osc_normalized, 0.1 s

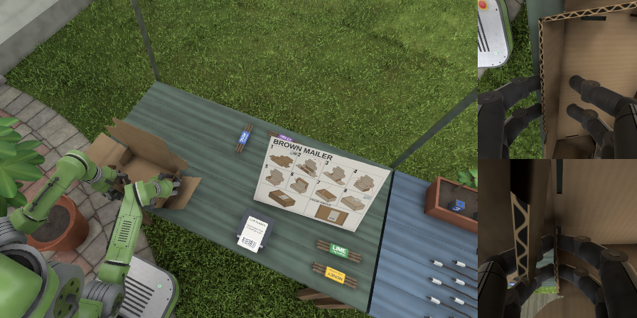R 518 -121 45, 60 -1 -80, 1 100 0, 0, tips 18 -8 144, 18 5 143, -18 6 143, -18 -8 144. L 404 47 54, 19 -17 -97, 98 0 19, 23, tips 18 20 147, 18 -19 146, -18 -23 146, -18 19 146. Base. Camera 201 -523 1079, 45 17 -88, 42 -91 3

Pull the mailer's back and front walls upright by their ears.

[0.000, 0.000, 0.000, 0.000, 0.000, 0.000, 1.00, 0.000, 0.000, 0.000, 0.000, 0.000, 0.000, 0.000, 0.000, 0.000, 0.000, 0.000, 0.000, -0.003, 0.001, 0.022, 0.000, 0.000, 0.000, 0.61, 0.000, 0.008, -0.003, 0.000, 0.000, 0.000, 0.000, 0.000, 0.000, 0.000, 0.012, -0.002, 0.000, 0.000, 0.000]
